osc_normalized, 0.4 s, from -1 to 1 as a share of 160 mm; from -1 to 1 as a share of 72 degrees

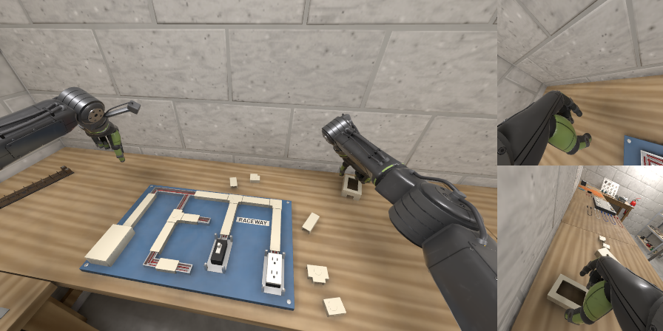R 672 -274 69, 26 -8 -96, -27 -96 0, 48, tips 15 4 124, 15 89 126, 6 43 74, -10 40 66, -21 39 60. L 563 515 151, 0 0 -100, -76 -65 0, 22, tips 15 -21 124, 15 -73 125, 6 -43 74, -10 -40 66, -21 -39 59. Base. Camera 110 16 496, 79 13 -60, 16 -99 0

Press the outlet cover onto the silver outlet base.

[0.013, -0.026, -0.050, -0.003, -0.001, -0.024, 0.00, 0.000, 0.000, 0.000, 0.000, 0.000, 0.000, 0.000, 0.000, 0.000, 0.000, 0.000, 0.000, 0.000, 0.000, 0.000, 0.000, 0.000, 0.000, 0.000, 0.000, 0.000, 0.55, 0.000, 0.000, 0.000, 0.000, 0.000, 0.000, 0.000, 0.000, 0.000, 0.000, 0.000, 0.000, 0.000, 0.000, 0.000, 0.000, 0.000, 0.000]
